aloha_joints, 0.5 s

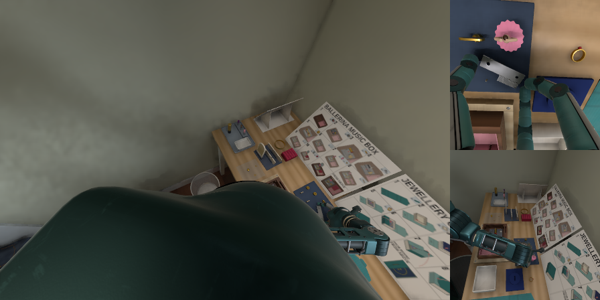R joints 63 28 62 39 -89 91, 342 -377 814, -2 -1 -100, -90 -43 2, 51, tips 0 -84 152, 7 4 152, -8 5 153. Torso joints 731. Base. Camera 88 29 1607, 43 22 -88, 45 -89 0
[1.106, 0.488, 1.089, 0.676, -1.560, 1.594, 0.34, 0.000, -0.084, 0.152, 0.007, 0.004, 0.152, -0.008, 0.005, 0.153, 0.731, 0.000, 0.000, 0.000]

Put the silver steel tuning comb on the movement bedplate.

[1.104, 0.492, 1.033, 0.677, -1.518, 1.563, 0.35, 0.000, -0.087, 0.151, 0.007, 0.004, 0.152, -0.007, 0.005, 0.153, 0.731, 0.000, 0.000, 0.000]
